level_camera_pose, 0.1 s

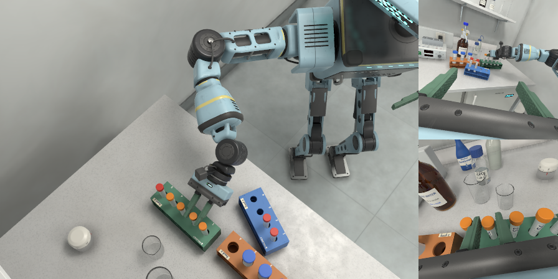R -92 1059 328, -52 51 -68, -80 -1 60, 27. L 481 916 523, -92 10 -38, -39 -6 92, 110. Camera 1175, -4 88 47, 100 4 0
R477765332448551432420499560027 L620729381408510462461494592110

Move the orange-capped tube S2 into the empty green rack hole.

R477764332448551431420499560036
